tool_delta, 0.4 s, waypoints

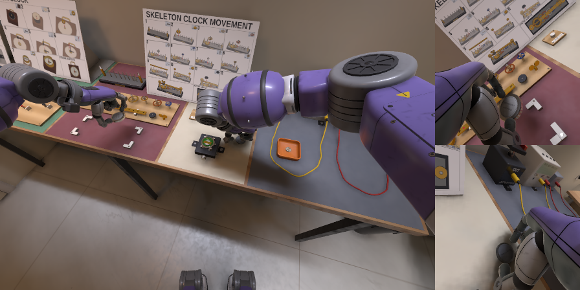R 76 496 359, 0 100 0, 94 0 33, 25, tips 16 19 106, 16 74 107, 7 44 74, -10 41 66. L -328 420 391, 0 100 0, -42 0 -91, 24, tips 16 -20 107, 17 -73 108, 6 -45 63, -10 -43 56. Base. Camera 1307, 0 83 56, 100 0 0

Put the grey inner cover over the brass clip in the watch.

R497510512500500500501t500500500i500500500m500500500r500500500 L500500500500500500485t500495498i501506498m500500500r500500500
